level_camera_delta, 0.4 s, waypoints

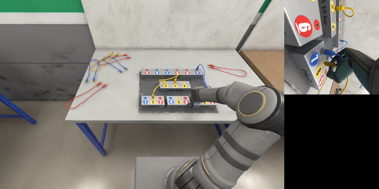R 370 586 478, 68 74 1, 1 -2 100, 1, tips 12 31 89, 15 50 92, 6 38 53. Base. Head 0 50. Camera 650, 0 77 64, 100 0 0

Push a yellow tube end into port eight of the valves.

R499509497499500501499t507525482i507473477m500500500 B500500500
